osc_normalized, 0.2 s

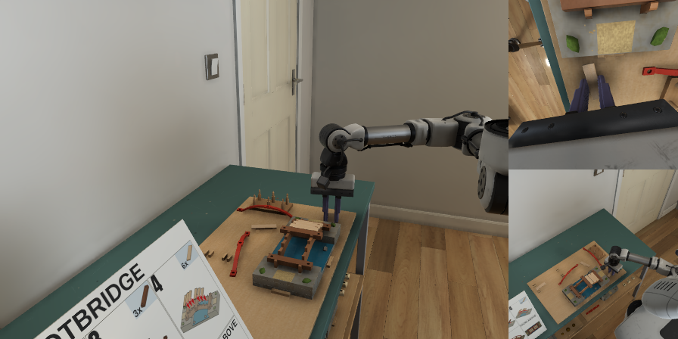R 603 -193 30, 0 0 -100, 99 15 0, 17. Base. Camera 416 765 529, 37 -86 -35, -92 -39 -3

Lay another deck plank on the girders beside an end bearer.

[0.002, 0.039, 0.147, 0.000, 0.000, 0.063, 0.79, 0.000, 0.000, 0.000]
